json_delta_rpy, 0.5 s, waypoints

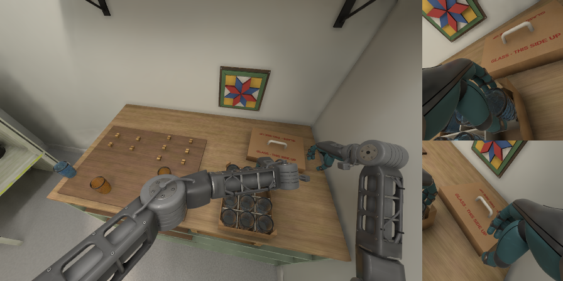R 665 -299 1035, 0 0 -100, 92 40 0, 34, tips 15 22 124, 23 71 125, 6 71 125, -10 41 67. L 618 -123 942, 1 1 -100, -95 -32 -1, 60, tips 15 -8 125, 24 -83 126, 6 -83 125, -11 -43 56. Base. Camera 235 19 1574, 62 16 -76, 24 -97 0

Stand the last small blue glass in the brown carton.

{"right": {"position": {"x": 0.1, "y": -0.2, "z": 0.2}, "thumb": {"thumb_x": 0.0, "thumb_y": -0.2, "thumb_z": 0.0}, "index": {"index_x": 0.0, "index_y": 0.2, "index_z": 0.0}, "middle": {"middle_x": 0.0, "middle_y": 0.1, "middle_z": 0.0}, "ring": {"ring_x": 0.0, "ring_y": 0.0, "ring_z": 0.1}}, "left": {"position": {"x": -14.7, "y": 71.2, "z": 38.6}, "grip": 0.74, "thumb": {"thumb_x": 0.0, "thumb_y": 4.8, "thumb_z": -0.1}, "index": {"index_x": -0.1, "index_y": -6.3, "index_z": -0.1}, "middle": {"middle_x": 0.0, "middle_y": -6.0, "middle_z": 0.0}, "ring": {"ring_x": 1.0, "ring_y": 2.3, "ring_z": 9.4}}, "base": {"forward": -0.1, "left": 0.0, "turn_left": 0.0}}
